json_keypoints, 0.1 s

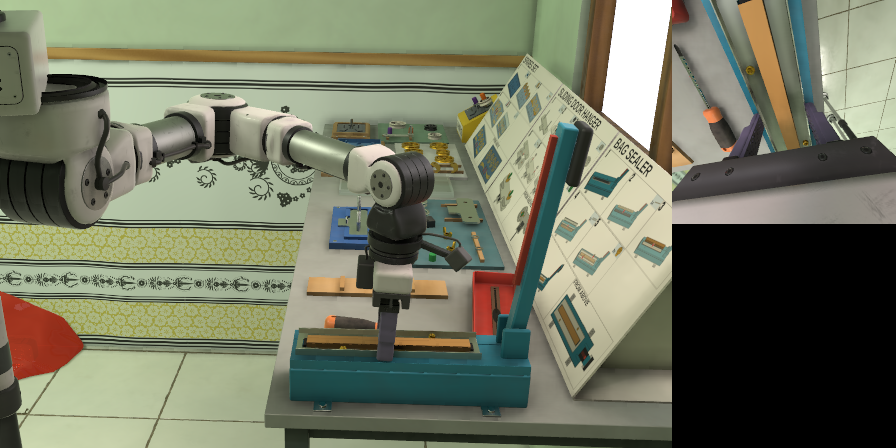R 635 -20 896, -5 2 -100, -31 -95 0, 58. Base. Camera 311 -921 1423, 25 90 -36, 96 -27 1
{"arm": {"points": [640.9, -21.7, 1015.5, 646.9, 17.5, 895.7, 622.4, -56.8, 895.7]}, "base": [0.0, 0.0, 0.000]}

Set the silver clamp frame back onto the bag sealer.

{"arm": {"points": [640.9, -21.6, 1014.3, 648.7, 22.8, 894.4, 620.6, -62.0, 894.5]}}
